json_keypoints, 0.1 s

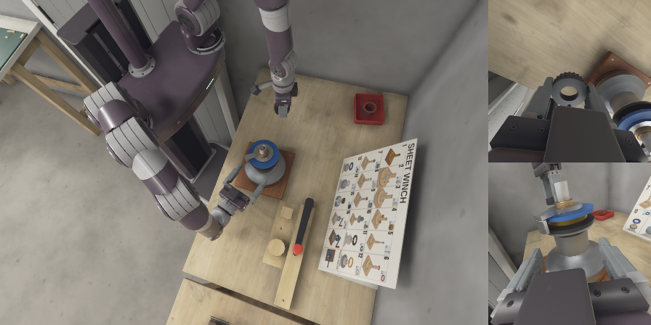R 386 -77 124, 6 100 -2, 100 -6 0, 94. L 360 177 186, 0 1 -100, 55 -84 -1, 54. Base. Camera 619 -305 1033, -28 26 -92, 84 54 -11
{"right": {"points": [379.0, -197.1, 126.3, 329.6, -73.8, 123.3, 443.3, -80.9, 123.8]}, "left": {"points": [359.5, 176.2, 306.2, 379.9, 146.3, 185.9, 339.5, 208.2, 186.4]}, "base": [0.0, 0.0, 0.000]}

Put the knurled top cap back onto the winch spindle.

{"right": {"points": [378.7, -197.3, 126.6, 329.4, -74.0, 123.3, 443.1, -81.2, 124.0]}, "left": {"points": [367.0, 134.6, 339.5, 388.0, 111.0, 219.4, 345.0, 158.5, 219.6]}, "base": [0.1, 0.0, 0.000]}
